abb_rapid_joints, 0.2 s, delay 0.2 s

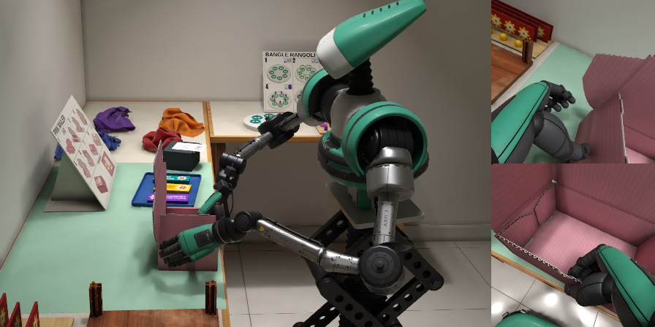R joints 37 51 -58 122 42 -63 73, 395 -57 826, -25 44 -86, 96 1 -27, 0, tips 15 42 124, 22 55 125, 4 55 124, -13 53 121, -27 53 109. L joints 15 43 -30 119 21 -44 95, 515 96 898, 30 -77 -57, -90 -42 9, 71, tips 16 -4 124, 21 -90 126, 4 -90 125, -13 -91 122, -27 -92 108. Torso joints 267. Base. Camera 627 1631 1688, -17 -92 -35, -99 17 3
T_ROB_R: MoveAbsJ [37.0,50.6,-58.1,121.9,42.5,-62.5,73.4], vmax, fine, tool0;
T_ROB_R: g_MoveTo 0.0;
T_ROB_R: Set_thumb [15.5,41.6,124.1];
T_ROB_R: Set_index [21.5,54.6,124.5];
T_ROB_R: Set_middle [4.0,54.7,124.0];
T_ROB_R: Set_ring [-12.5,53.3,121.0];
T_ROB_R: Set_little [-27.2,53.0,109.5];
T_ROB_L: MoveAbsJ [14.7,42.8,-29.8,119.0,21.4,-43.8,95.5], vmax, fine, tool0;
T_ROB_L: g_MoveTo 71.3;
T_ROB_L: Set_thumb [15.6,-4.0,124.2];
T_ROB_L: Set_index [20.9,-90.3,125.7];
T_ROB_L: Set_middle [3.6,-90.4,125.1];
T_ROB_L: Set_ring [-12.9,-90.7,121.6];
T_ROB_L: Set_little [-27.4,-92.2,108.1];
Set_torso [267.3];
Set_base [0.0,0.0,0.0];

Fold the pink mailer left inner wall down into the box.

T_ROB_R: MoveAbsJ [37.3,50.2,-58.3,120.6,44.2,-62.7,72.5], vmax, fine, tool0;
T_ROB_R: Set_thumb [16.4,69.8,111.0];
T_ROB_R: Set_index [19.5,39.9,117.8];
T_ROB_R: Set_middle [4.8,45.9,119.6];
T_ROB_R: Set_ring [-12.2,51.4,120.3];
T_ROB_R: Set_little [-27.1,53.0,109.5];
T_ROB_L: MoveAbsJ [14.8,40.5,-30.0,119.9,18.4,-47.0,97.0], vmax, fine, tool0;
T_ROB_L: g_MoveTo 74.2;
T_ROB_L: Set_thumb [14.6,-1.0,124.2];
T_ROB_L: Set_index [20.8,-90.1,125.7];
T_ROB_L: Set_middle [3.6,-90.2,125.5];
T_ROB_L: Set_ring [-12.8,-89.9,121.8];
T_ROB_L: Set_little [-27.9,-92.3,108.2];
Set_base [-0.1,0.0,0.0];
